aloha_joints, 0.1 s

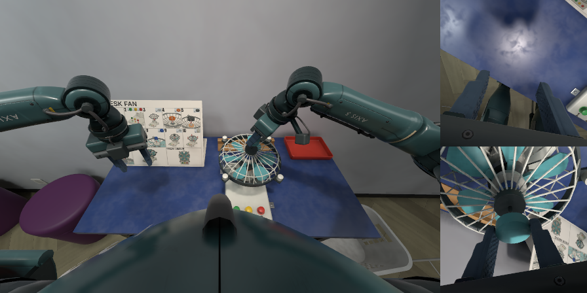R joints 73 45 -68 118 -104 84 21, 443 -111 1054, 24 28 -93, -75 66 0, 39. L joints 99 64 -97 127 -86 88 -98, 354 241 1039, -1 1 -100, 32 -95 -1, 57. Torso joints 462. Base. Head 0 48. Camera 108 0 1388, 67 0 -74, 0 -100 0
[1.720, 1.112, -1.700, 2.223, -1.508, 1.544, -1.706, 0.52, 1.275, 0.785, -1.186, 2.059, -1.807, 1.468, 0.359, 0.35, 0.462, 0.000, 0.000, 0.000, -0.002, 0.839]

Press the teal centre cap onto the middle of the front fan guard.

[1.720, 1.113, -1.700, 2.223, -1.508, 1.544, -1.706, 0.52, 1.246, 0.786, -1.201, 2.057, -1.842, 1.440, 0.355, 0.27, 0.462, 0.000, 0.000, 0.000, -0.003, 0.838]
